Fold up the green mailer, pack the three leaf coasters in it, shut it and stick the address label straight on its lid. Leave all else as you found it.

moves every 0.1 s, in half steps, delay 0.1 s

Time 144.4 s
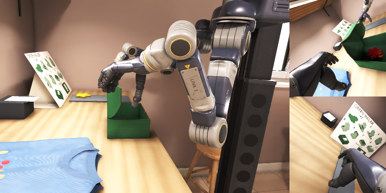C514 R449557533501600500401501486055t515499624i515594625m506543574r490540566l479539559e538527581 L485535393475595518578531446078t515500625i521407626m504407626r488406621l473407608e551557392

R420504563501516502500
R420504563501516502500
R420504563501516502500e457470482
R421504565501516502500e454466477
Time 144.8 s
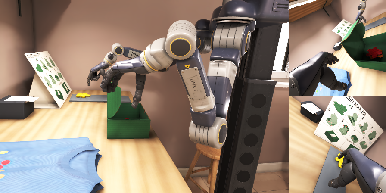C514 R431558547501600500400501498055t515499624i515594625m506543574r490540566l479539559e529522578 L485535393474595518578531446078t515500625i521407626m504407626r488406621l473407608e551557392

R421504565501516502500e451468466
R421504562501516502500e443464455
R436504549502512503500
R469500522
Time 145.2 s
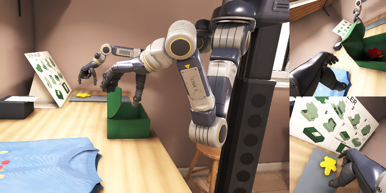C514 R413559561501600500400501509055t515499624i515594625m506543574r490540566l479539559e518514571 L485535393475595518578531446078t515500625i521407626m504407626r488406621l473407608e551557392

R496498505501502502500
hold
hold
hold
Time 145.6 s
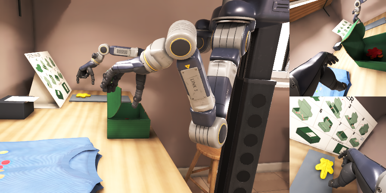C514 R411559563500600500401500511055t515499624i515594625m506543574r490540566l479539559e515512568 L486535393474595518578531446078t515500625i521407626m504407626r488406621l473407608e551557392

R502500499
R502500499
hold
R503500500
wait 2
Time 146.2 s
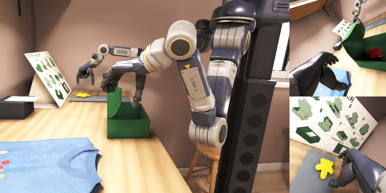C514 R411559563500600500401500511055t515499624i515594625m506543574r490540566l479539559e515512568 L485535393475595518578531446078t515500625i521407626m504407626r488406621l473407608e551557392

R491518477
R479538458t500501500
R479546461
R488542477
